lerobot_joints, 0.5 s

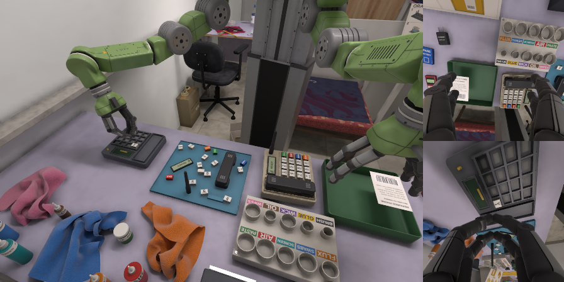R joints 17 9 50 36 157 127 -61, 551 -247 107, -1 39 -92, -100 -2 0, 0, tips 19 -7 147, 18 5 146, -18 6 147, -18 -6 147. L joints 37 -26 90 50 119 149 -163, 392 430 217, 0 0 -100, 42 -91 0, 126, tips 18 74 147, 18 -74 147, -18 -74 147, -18 74 147. Torso joints 767. Base. Camera 805 339 579, -57 -47 -68, -61 79 -3
{"right_j1.pos": 17.4, "right_j2.pos": 8.6, "right_j3.pos": 50.3, "right_j4.pos": 35.5, "right_j5.pos": 157.3, "right_j6.pos": 126.8, "right_j7.pos": -60.7, "right_grip.pos": 0, "right_thumb_x.pos": 18.5, "right_thumb_y.pos": -7.3, "right_thumb_z.pos": 146.7, "right_index_x.pos": 18.4, "right_index_y.pos": 5.3, "right_index_z.pos": 146.4, "right_middle_x.pos": -18.4, "right_middle_y.pos": 5.9, "right_middle_z.pos": 147.1, "right_ring_x.pos": -18.4, "right_ring_y.pos": -6.0, "right_ring_z.pos": 147.4, "left_j1.pos": 36.8, "left_j2.pos": -26.3, "left_j3.pos": 89.8, "left_j4.pos": 50.2, "left_j5.pos": 118.7, "left_j6.pos": 149.5, "left_j7.pos": -163.2, "left_grip.pos": 100, "left_thumb_x.pos": 18.4, "left_thumb_y.pos": 74.0, "left_thumb_z.pos": 146.6, "left_index_x.pos": 18.4, "left_index_y.pos": -74.1, "left_index_z.pos": 146.5, "left_middle_x.pos": -18.4, "left_middle_y.pos": -74.1, "left_middle_z.pos": 146.5, "left_ring_x.pos": -18.4, "left_ring_y.pos": 74.1, "left_ring_z.pos": 146.5, "t1.pos": 767.4, "forward.pos": 0.0, "left.pos": 0.0, "turn_left.pos": 0.0}

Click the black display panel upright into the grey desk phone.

{"right_j1.pos": 8.9, "right_j2.pos": 3.4, "right_j3.pos": 57.5, "right_j4.pos": 35.9, "right_j5.pos": 148.9, "right_j6.pos": 131.3, "right_j7.pos": -70.3, "right_grip.pos": 22, "right_thumb_x.pos": 18.5, "right_thumb_y.pos": -21.6, "right_thumb_z.pos": 146.6, "right_index_x.pos": 18.4, "right_index_y.pos": 22.7, "right_index_z.pos": 147.1, "right_middle_x.pos": -18.4, "right_middle_y.pos": 23.2, "right_middle_z.pos": 146.4, "right_ring_x.pos": -18.4, "right_ring_y.pos": -23.4, "right_ring_z.pos": 146.7, "left_j1.pos": 36.9, "left_j2.pos": -26.2, "left_j3.pos": 89.7, "left_j4.pos": 50.1, "left_j5.pos": 118.8, "left_j6.pos": 149.5, "left_j7.pos": -163.2, "left_grip.pos": 100, "left_thumb_x.pos": 18.4, "left_thumb_y.pos": 74.0, "left_thumb_z.pos": 146.6, "left_index_x.pos": 18.4, "left_index_y.pos": -74.1, "left_index_z.pos": 146.5, "left_middle_x.pos": -18.4, "left_middle_y.pos": -74.1, "left_middle_z.pos": 146.5, "left_ring_x.pos": -18.4, "left_ring_y.pos": 74.1, "left_ring_z.pos": 146.5, "t1.pos": 767.3, "forward.pos": 0.1, "left.pos": -0.1, "turn_left.pos": 0.0}
